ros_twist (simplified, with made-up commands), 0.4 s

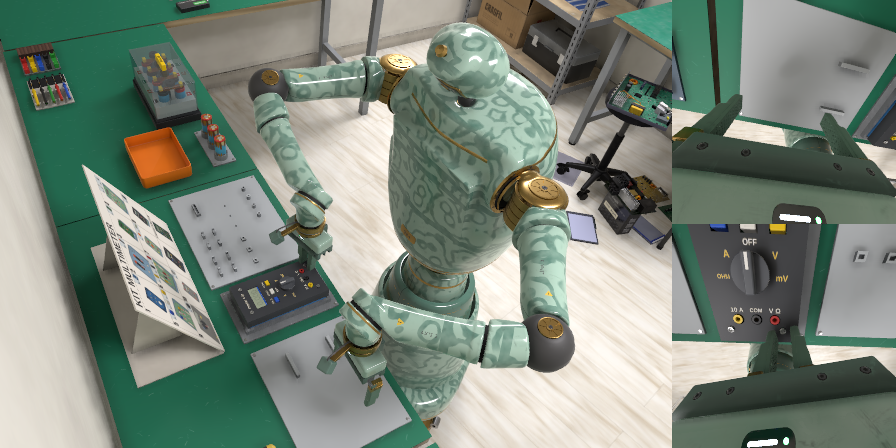R 413 -55 862, 0 0 -100, 23 -97 0, 19. L 497 278 927, 0 0 -100, -4 -100 0, 110. Base. Camera 880 688 1953, -40 -55 -73, -85 52 8

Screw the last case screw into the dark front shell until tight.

right_twist: {linear: {x: 0.008, y: -0.008, z: 0.001}, angular: {x: 0.00, y: 0.00, z: 1.96}}
right_gripper: {position: 0.019}
left_twist: {linear: {x: 0.000, y: 0.000, z: 0.000}, angular: {x: 0.00, y: 0.00, z: 0.00}}
left_gripper: {position: 0.110}
cmd_vel: {linear: {x: 0.000, y: 0.000}, angular: {z: 0.000}}
